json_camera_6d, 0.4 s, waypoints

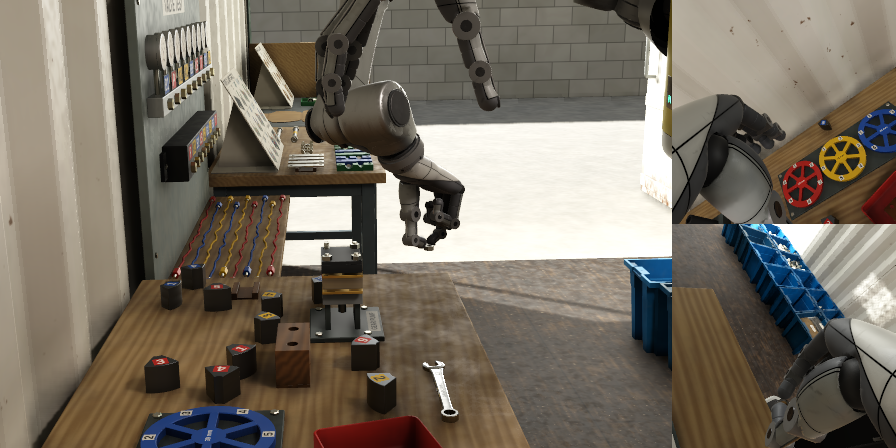R 134 31 1322, 2 97 24, 80 -16 58, 0, tips 18 39 123, 19 62 124, 7 48 68, -11 47 61. L 61 -104 726, 2 97 25, 100 -3 1, 104, tips 9 10 133, 25 -112 135, 6 -113 135, -11 -113 131. Base. Camera 1349, -2 -97 -25
{"right": {"position": [0.134, 0.031, 1.322], "rotation": [-0.602, -0.179, 0.778, 0.798, -0.156, 0.581], "gripper": 0.000, "thumb": [0.018, 0.039, 0.123], "index": [0.019, 0.062, 0.124], "middle": [0.007, 0.048, 0.068], "ring": [-0.011, 0.047, 0.061]}, "left": {"position": [0.061, -0.104, 0.726], "rotation": [-0.018, -0.250, 0.968, 1.000, -0.025, 0.012], "gripper": 0.104, "thumb": [0.009, 0.010, 0.133], "index": [0.025, -0.112, 0.135], "middle": [0.006, -0.113, 0.135], "ring": [-0.011, -0.113, 0.131]}, "base": [0.000, 0.000, 0.000]}

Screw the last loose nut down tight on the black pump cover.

{"right": {"position": [0.087, 0.021, 1.341], "rotation": [-0.999, 0.027, -0.026, -0.032, -0.248, 0.968], "gripper": 0.000, "thumb": [0.018, 0.049, 0.119], "index": [0.021, 0.053, 0.119], "middle": [0.007, 0.048, 0.068], "ring": [-0.011, 0.047, 0.061]}, "left": {"position": [0.061, -0.104, 0.726], "rotation": [-0.018, -0.250, 0.968, 1.000, -0.025, 0.012], "gripper": 0.104, "thumb": [0.009, 0.010, 0.133], "index": [0.025, -0.112, 0.135], "middle": [0.006, -0.113, 0.135], "ring": [-0.011, -0.113, 0.131]}, "base": [0.000, 0.000, 0.000]}
